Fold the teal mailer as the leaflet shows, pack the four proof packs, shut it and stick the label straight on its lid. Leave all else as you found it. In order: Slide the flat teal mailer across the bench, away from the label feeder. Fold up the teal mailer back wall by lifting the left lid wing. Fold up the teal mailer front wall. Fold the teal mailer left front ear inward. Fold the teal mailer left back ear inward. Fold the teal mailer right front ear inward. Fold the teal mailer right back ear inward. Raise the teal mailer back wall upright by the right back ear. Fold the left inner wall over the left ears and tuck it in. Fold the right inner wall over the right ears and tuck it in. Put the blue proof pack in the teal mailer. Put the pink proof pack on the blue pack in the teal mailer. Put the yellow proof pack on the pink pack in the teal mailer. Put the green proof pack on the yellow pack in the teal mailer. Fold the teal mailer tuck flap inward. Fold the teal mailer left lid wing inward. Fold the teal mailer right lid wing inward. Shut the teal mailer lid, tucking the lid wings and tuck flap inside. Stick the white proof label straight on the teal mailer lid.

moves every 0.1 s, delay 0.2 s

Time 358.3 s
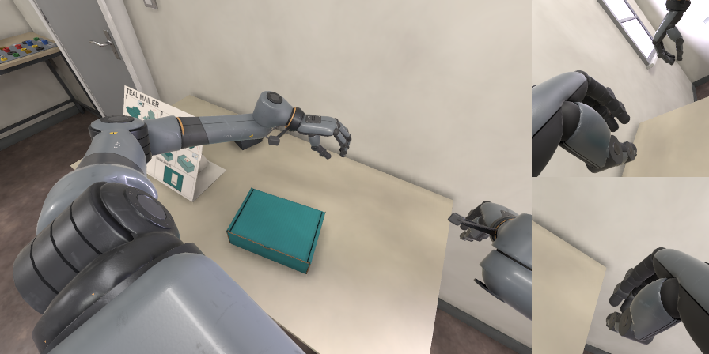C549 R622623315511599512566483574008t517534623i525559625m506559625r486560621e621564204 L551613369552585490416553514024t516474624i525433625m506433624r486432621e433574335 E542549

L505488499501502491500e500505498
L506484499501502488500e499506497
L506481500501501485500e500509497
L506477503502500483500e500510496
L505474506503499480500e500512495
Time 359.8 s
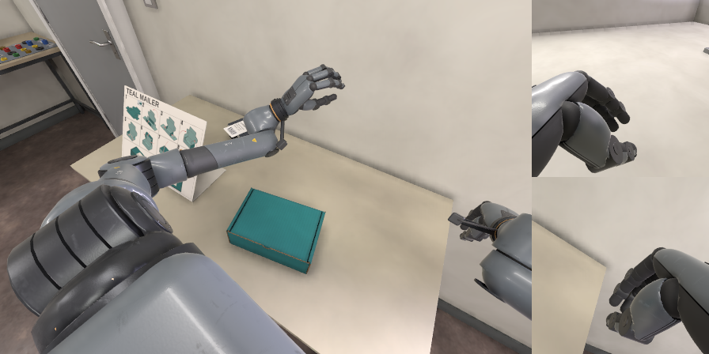C549 R622623315511599512566483574008t517534623i525559625m506559625r486560621e621564204 L545578394594502534492598516024t516474624i525433625m506433624r486432621e433591326 E542549

L457518539493467489500e499517484
L455526535491467493500e498516483
L455533530488467496500e498515483
L456538525486469499500e498514483
L458541519484472502500e498513483
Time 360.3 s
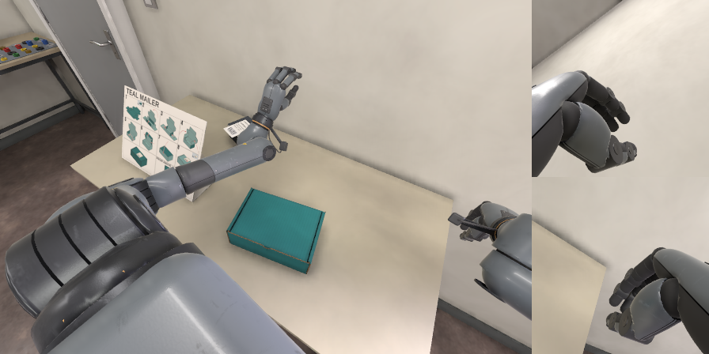C549 R622623315511599512566483574008t517534623i525559625m506559625r486560621e621564204 L521586416558493581506600504024t516474624i525433625m506433624r486432621e432599318 E542549

L462543512483475503500e498512483
L466542507483479504500e498510485
L471541503483482505500e498509486
L475537499483485505500
L479533497485488505500
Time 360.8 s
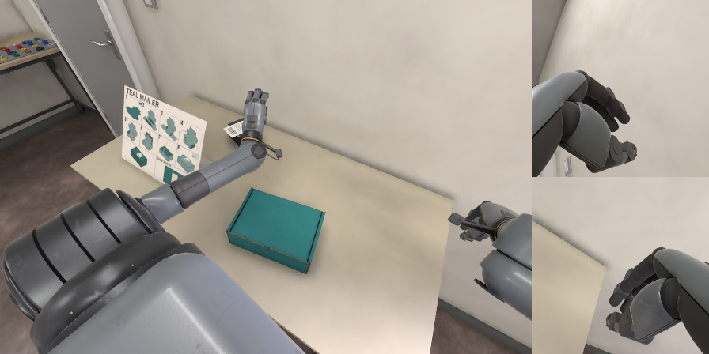C549 R622623315511599512566483574008t517534623i525559625m506559625r486560621e621564204 L499609424515522596506597477024t516474624i525433625m506433624r486432621e431606309 E542549

L483528496487491505500
L488523495489493504500
L492517495492495503500
L494511497494497502500
L497505499
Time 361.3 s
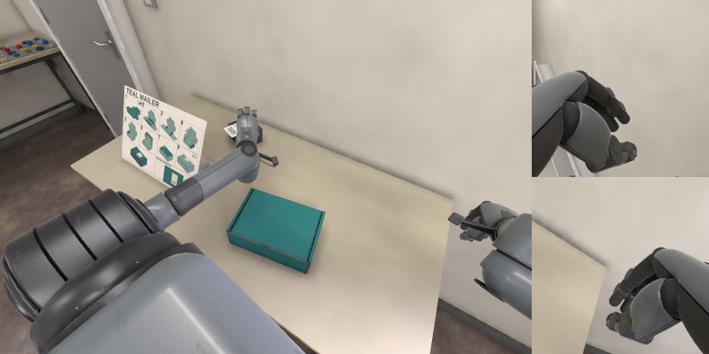C549 R622622315511599512566483574008t517534623i525559625m506559625r486560621e621564204 L489626422495545589504589455024t516474624i525433625m506433624r486432621e430609304 E542549

L499501499
hold
L500500500
hold
L498501502
L492504505
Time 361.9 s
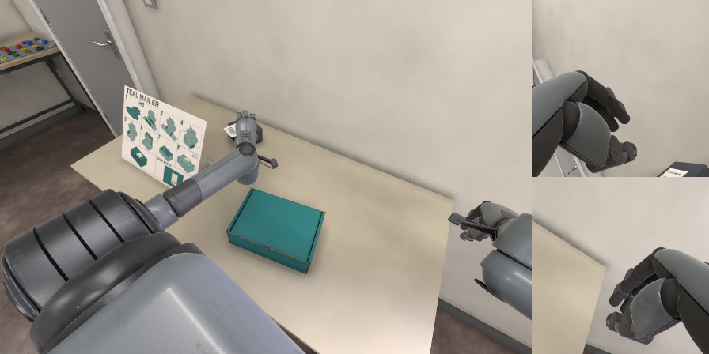C549 R622622315511599512566483574008t517534623i525559625m506559625r486560621e621564204 L488628421493548587504587452024t516474624i525433625m506433624r486432621e429609303 E542549

L484507509
L477511513
L472514516
L472517516
L475521515
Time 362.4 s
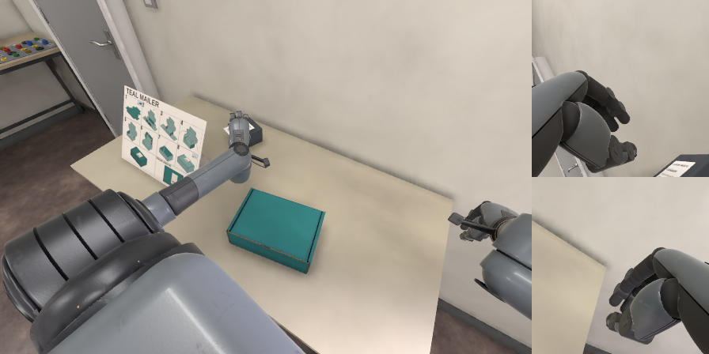C549 R622622315511599513566483574008t517534623i525559625m506559625r486560621e621564204 L480632426493548587504588452024t516474624i525433625m506433624r486432621e428608304 E542549

L480526514500499500500
L486531512
L492534509
L496533507
L498526505
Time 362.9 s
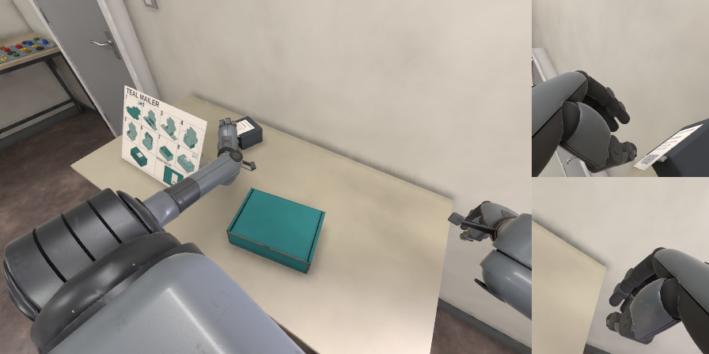C549 R622622315511599513566483574008t517534623i525559625m506559625r486560621e621564204 L469646433493548587504588452024t516474624i525433625m506433624r486432621e432608307 E542549

L499517503
L499507501
L500502500
hold
hold
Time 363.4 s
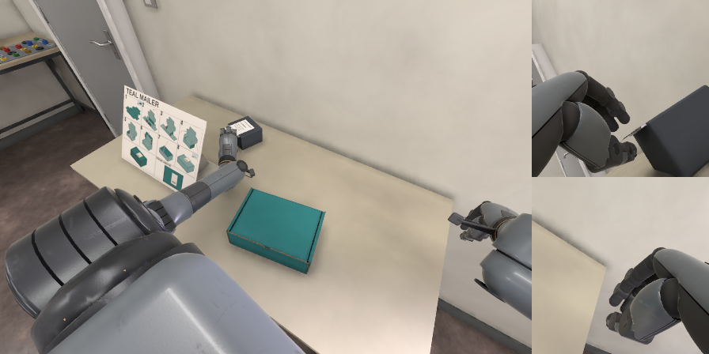C549 R622623315511599512566483574008t517534623i525559625m506559625r486560621e621564204 L468656435493548587504588452024t516474624i525433625m506433624r486432621e440610310 E542549

L500500501
L500500503
L500499505
L500499506
L499500506
L499500505
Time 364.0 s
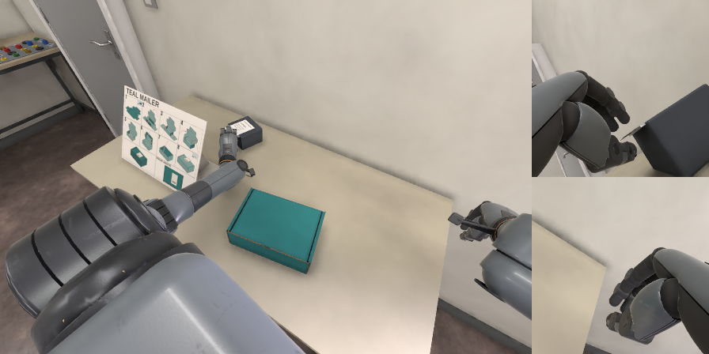C549 R622622315511599512566483574008t517534623i525559625m506559625r486560621e621564204 L468656437493548587504588452024t516474624i525433625m506433624r486432621e441610311 E542549

L499499505
L500499506
L500500506
L500500506
L500500505
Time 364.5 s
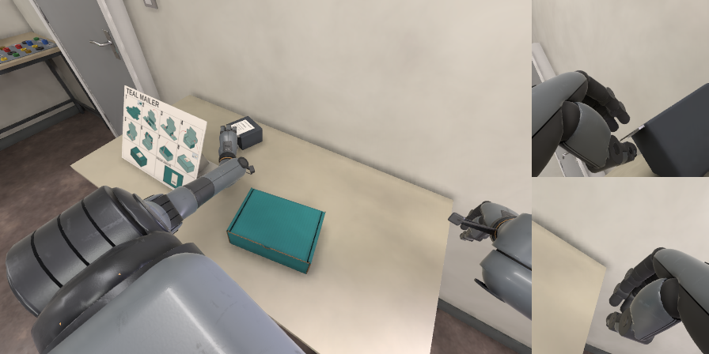C549 R622622315511599512566483574008t517534623i525559625m506559625r486560621e621564204 L468656440492548587504588452024t516474624i525433625m506433624r486432621e443609314 E542549

L500500505
L500500505
L500500505
L499500505
L500499505
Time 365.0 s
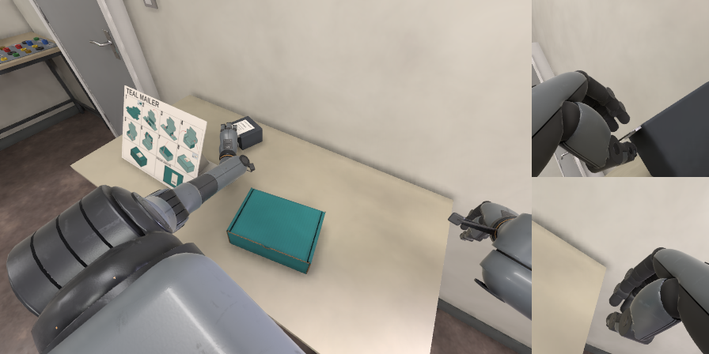C549 R622622315511599512566483574008t517534623i525559625m506559625r486560621e621564204 L468656443493548587504588452024t516474624i525433625m506433624r486432621e446608317 E542549

L500499505
L499500504
L500500503
hold
hold
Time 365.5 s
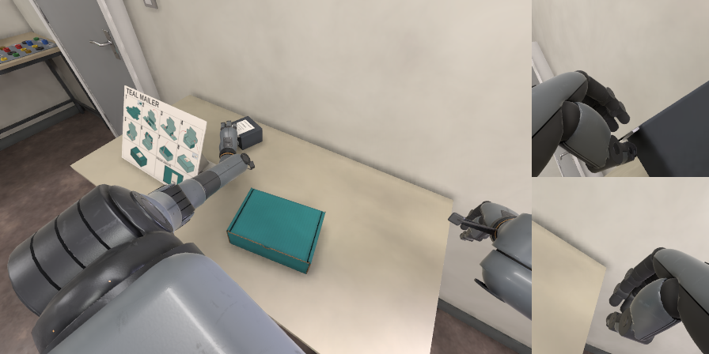C549 R622622315511599512566483574008t517534623i525559625m506559625r486560621e621564204 L467656445493548587504588452024t516474624i525433625m506433624r486432621e449607319 E542549

hold
Lt500494500i500505500m500505500r500505500
hold
Lt500494500i499505500m500505500r500505500
Lt500495500i499506500m500505500r500505500
Lt500495500i499505500m500505500r500505500
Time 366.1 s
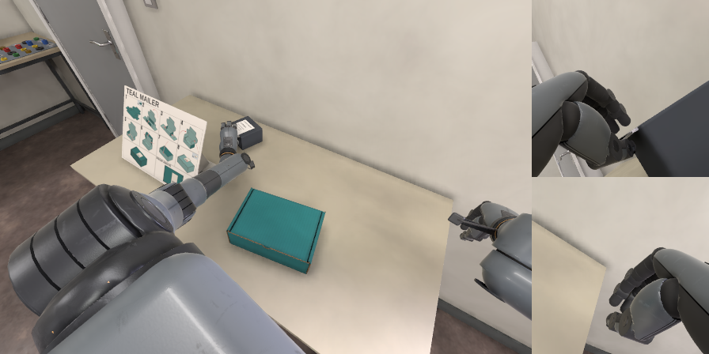C549 R622622315511599512566483574008t517534623i525559625m506559625r486560621e621564204 L468656446492548587504588452015t517469624i525437625m506437624r486437621e450606320 E542549

Lt500495500i499506500m500505500r500506500
Lt500497500i499506500m500505500r501506500
Lt500501500i499506500m500505500r501506500
Lm500505500r500505500
Lt501495499i500503499m500500499r500505500
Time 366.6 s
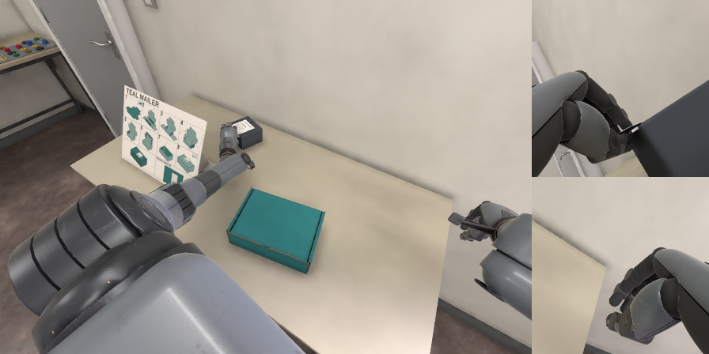C549 R622622315511599512566483574008t517534623i525559625m506559625r486560621e621564204 L468656446492548587504588452003t516464624i524445625m506444625r487445621e450606320 E542549

Lt501492498
Lt501491498i500502499m500499500r500503500
Lt501494498
Lt501495499i500504498
Lr500501499
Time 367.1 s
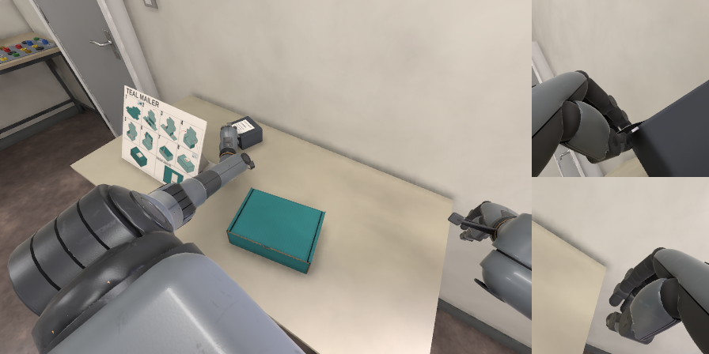C549 R622622315511599512566483574008t517534623i525559625m506559625r486560621e621564204 L468656446492548587504588452001t516463624i524446625m506446624r487451622e450606319 E542549

L500498500
L500494500
L499489500
L499481500t501493498i500502500
L500476497
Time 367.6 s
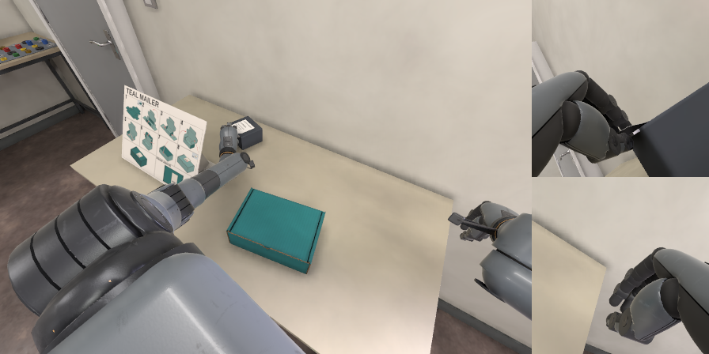C549 R622623315511599512566483574008t517534623i525559625m506559625r486560621e621564203 L467655445492549587504587452001t516464624i524448624m506446625r487451621e449607319 E542549

L501479493
L502481491m500501499e480499490
L503481491i500503499r500501500
L503481490
L504481488
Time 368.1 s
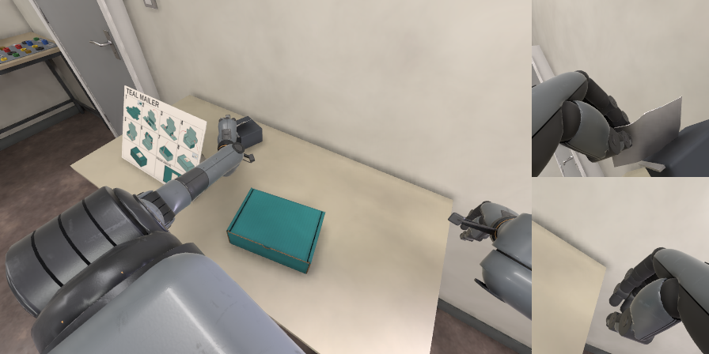C549 R622622315511599512566483574008t517534623i525559625m506559625r486560621e621564204 L468643443492548587504588452000t516461623i524448625m506446624r487452621e439607314 E542549

L505480487i500502499
L506480487
L505484490
L502492495
hold
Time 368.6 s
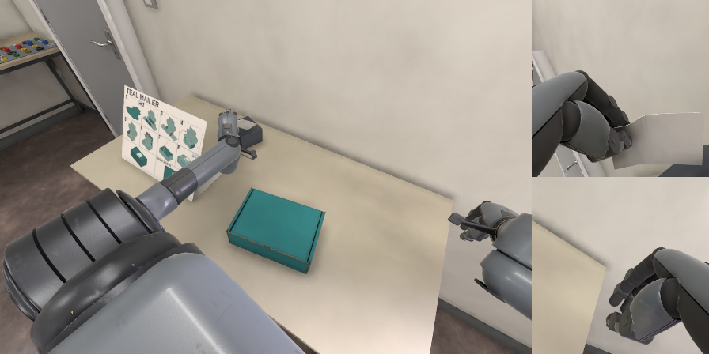C549 R622623315511599512566483574008t517534623i525559625m506559625r486560621e621564204 L471633437492548587504587452000t516461623i524448624m506446624r487452621e431606309 E542549

hold
L500500500
R497500501500498500500 L502498496500500501500
R492501503499495500500 L506495488500499503500
R485502505498490500500 L512491478500499506500
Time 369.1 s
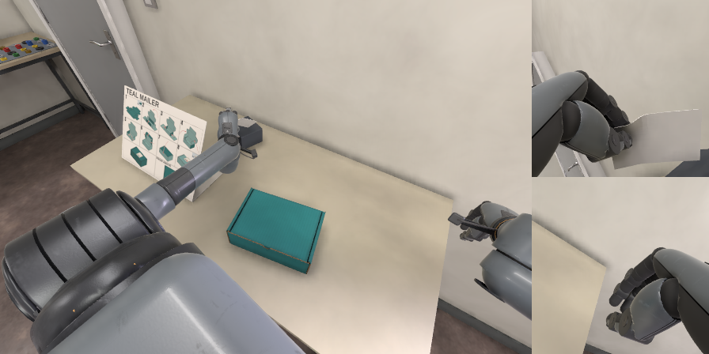C549 R621623315511599512565483574008t517534623i525559625m506559625r486560621e621564204 L471632436492548587504587452000t516461623i524448624m506446624r487452621e430606308 E542549

R479502507497485500500 L518487468501499509500
R474503509497482500500 L522485461501498510500
R473504510497481500500 L523485459501498510500t501495499i500503499m500502499
R473503511497481500500 L523485459500499511500e491499488
R473503511497481500500 L524486459500499511500t501494498e493499490
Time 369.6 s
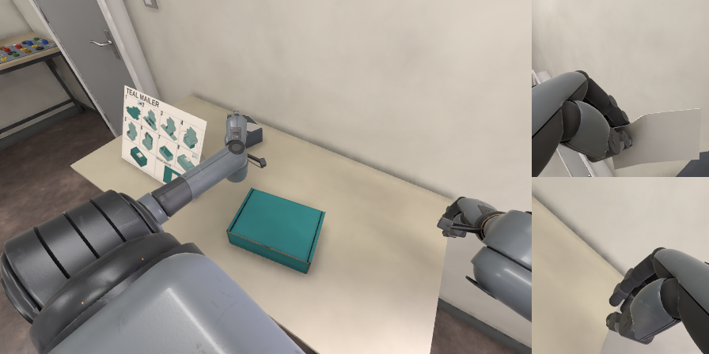C549 R611624319509599510546487588008t517534623i525559625m506559625r486560621e621564206 L479626420484546587493588452000t516461623i524448624m506446624r487452621e425607302 E542549

R473503510497481500500 L524487459501498511500
R473503510497481501500e499493516 L523489458501498511500i500504499
R473503510497482501500e499491517 L523491457501498511500
R473503510497482500500e498491518 L522494457501498511500
R473504511497481500500 L522497457501499511500
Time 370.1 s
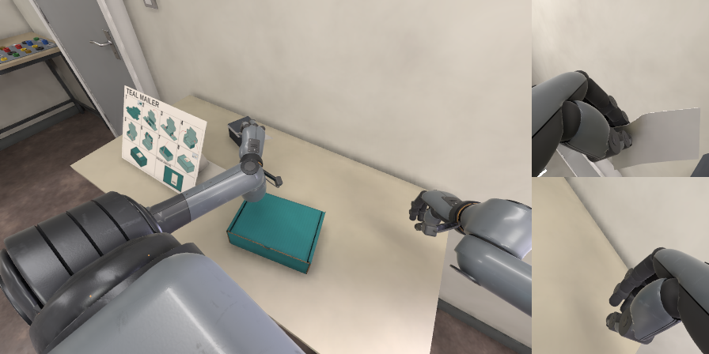C549 R596626325505600507512492599008t517534623i525559625m506559625r486560621e621561213 L491619398472541587477585452000t516460623i524448625m506446624r487453621e422608295 E542549

R474504511497481500500 L522499456500499511500
R473503510497481500500 L522500456500498511500
R473503510497481500500 L522501456501498510500
R473503510497482500500 L522501456501499510500e511508492
R473503511497482500500 L522501456501499511500e512508493
